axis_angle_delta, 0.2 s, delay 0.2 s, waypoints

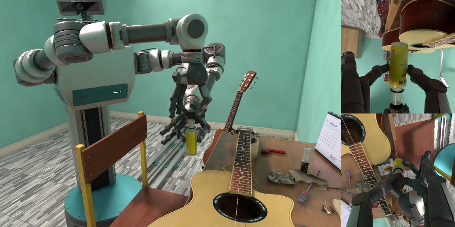R 654 78 272, 0 1 -100, -91 -41 -1, 19, tips 0 -19 144, 23 55 154, 0 18 146, -23 55 154. L 649 80 182, 65 -62 -44, 69 72 1, 28, tips 0 24 145, 23 -89 140, 0 -21 146, -23 -89 140. Base. Camera 1146 -373 471, -76 57 -29, 60 80 -2

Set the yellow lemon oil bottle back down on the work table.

right position: 0.0 0.0 -0.6; gripper: 0.5; thumb: 0.0 2.1 -0.9; index: 0.0 0.0 0.0; middle: 0.0 -3.4 -1.8; ring: 0.0 0.0 0.0
left position: 0.0 0.0 0.0; gripper: 1.4; thumb: 0.0 -2.2 -0.9; index: 0.0 0.0 0.0; middle: 0.0 3.2 -1.5; ring: 0.0 0.0 0.0
base: 0.0 0.0 -0.1
